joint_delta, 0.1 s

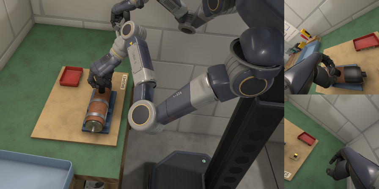R joints 63 47 -58 116 36 -93 22, 482 -288 1055, 6 0 -100, 100 -6 6, 6, tips 15 32 125, 16 62 125, 6 44 75, -10 40 66, -21 39 59. L joints 3 54 -65 89 12 -110 84, 504 10 989, 0 0 -100, -89 -45 0, 25, tips 13 -27 124, 24 -67 125, 5 -67 125, -10 -43 55, -22 -41 51. Torso joints 646. Base. Camera 338 762 1685, 1 -72 -70, -99 -8 8

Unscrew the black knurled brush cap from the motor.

R499502501501501498501500t500500500i500500500m500500500r500500500l500500500 L605493452576563636306505t500503500i500497500m500498500r500500500l500500500 T499 B500500500
